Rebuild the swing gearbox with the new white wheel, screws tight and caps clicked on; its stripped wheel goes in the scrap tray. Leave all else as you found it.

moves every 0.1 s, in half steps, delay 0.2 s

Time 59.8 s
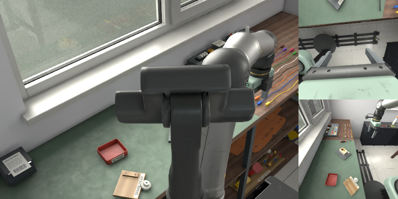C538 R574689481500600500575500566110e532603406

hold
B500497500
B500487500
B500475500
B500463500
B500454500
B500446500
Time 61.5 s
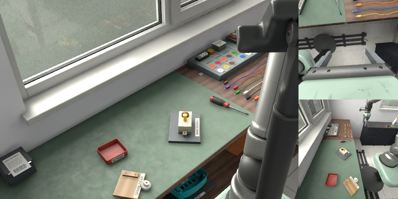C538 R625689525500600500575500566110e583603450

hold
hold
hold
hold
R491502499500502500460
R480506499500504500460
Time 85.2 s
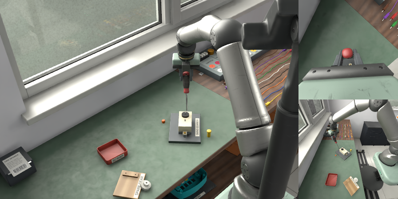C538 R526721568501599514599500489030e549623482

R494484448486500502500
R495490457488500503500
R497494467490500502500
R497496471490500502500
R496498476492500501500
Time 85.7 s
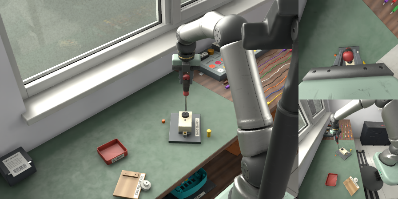C538 R525717556501600504599500489030e551618477

R498498479492500501500
R498500486
R499500492
R500500494496500500500
hold
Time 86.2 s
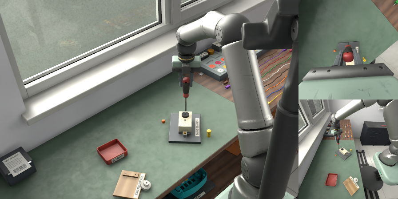C538 R525717552500600501599500489029e551616475

hold
R501500497496500500490
R499500498496500500490
R500500500496500502490
hold
hold
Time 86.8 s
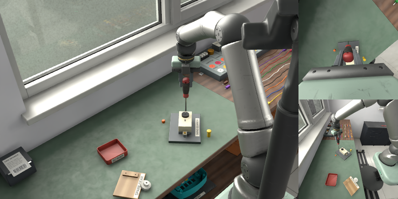C538 R525717552500600500599500489029e551617475

hold
R500492500
R501484502
R501480502497502499500
R501480502499506498500
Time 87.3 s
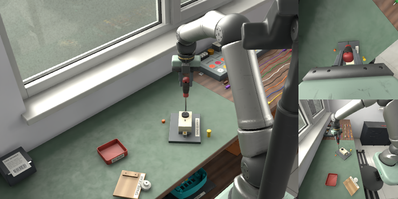C538 R525715552500600499599500489029e551617475

R499482498502518499500
R500484496503532501500
R500486494502548499500
R499486492500564500500
R498486490500580500500
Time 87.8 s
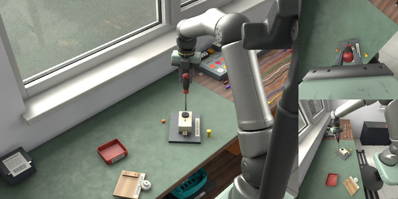C538 R525710551500600500594500465029e550615472

R499488487502592499500
R498488486502602499500e487492479
R498486486500608500500
R498486486500612500500
R498488486500610500500
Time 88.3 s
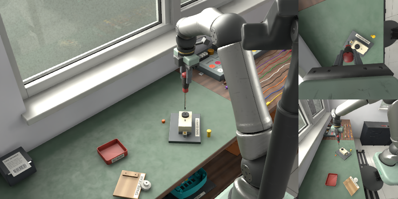C538 R524707547500600500520500402029e546613467

R499490487500604500500
R499492487499596498500
R499496487499584498500
R499500492500570500500
R500506494500552500500
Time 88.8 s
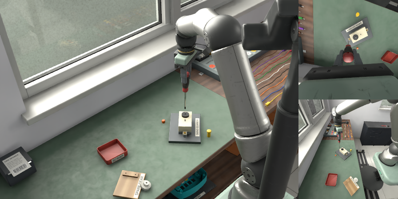C538 R524705544501600499440500420029e540611462

R500510494500536500500
R501514497500520500500
R500514500500508500500
R500508500
hold
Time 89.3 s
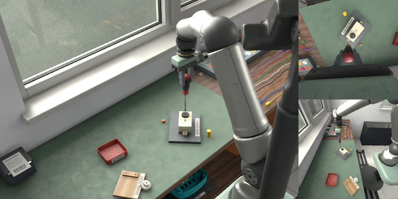C538 R524708543500600499418500443029e538612462

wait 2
R500500500
R499502498499500498500
R498504494
R498506496497500499500
R501508497
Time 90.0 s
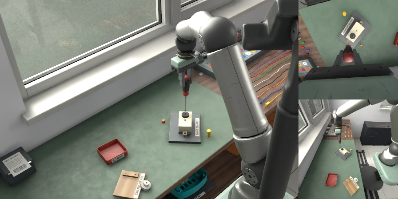C538 R524708542501600498418500442029e537612462

R500510500
R500510500
R500510500
R500500500
hold
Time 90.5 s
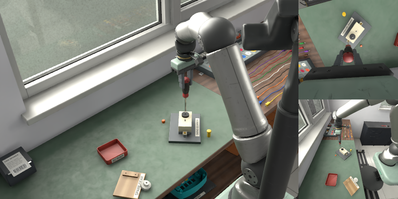C538 R524710542501600498418500443029e537613463

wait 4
R500504500
R500508500500498500500
R500508500500482500500
R500508500500460500500
R500508500500438500500
R500508500500422500500
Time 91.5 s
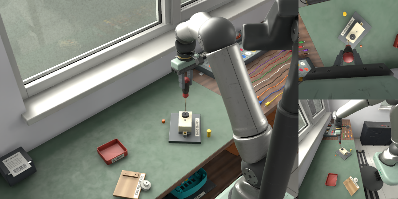C538 R524710542502600498424500435029e538612463

R500508500500416500500
R501508502500414500500
R501508502500414500500
R501508502500414500500
R500506500500414500500
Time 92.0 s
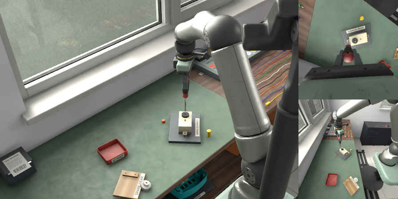C538 R524710542502600500490500401029e542611464

R500506500500412500500
R500506500500412500500
R501506502500416500500
R501506502500432500500
R500506500500450500500
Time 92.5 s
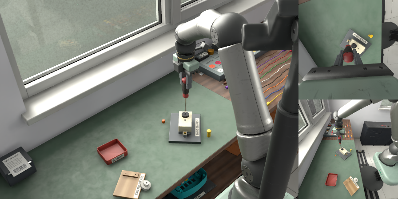C538 R524710542502600502566500425029e547611464

R498506501499472498500
R500506500499490498500
R500506500
hold
hold
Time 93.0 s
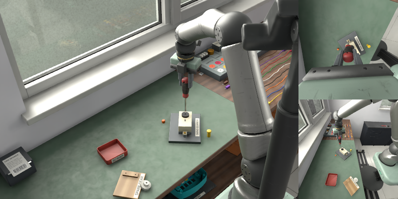C538 R524710543501600502586500449029e549610465

hold
R500506500500496500500
R500506500500476500500
R500506500500452500500
R500506500500424500500
